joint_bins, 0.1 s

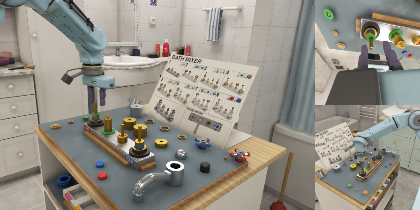R joints -8 32 19 90 -31 70 -10, 565 193 933, 0 0 -100, 36 -93 0, 33. Torso joints 421. Base. Camera 188 -541 1179, 64 70 -30, 75 -66 4

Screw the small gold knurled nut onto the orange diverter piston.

135 127 131 124 125 134 107 185 128 128 128 128
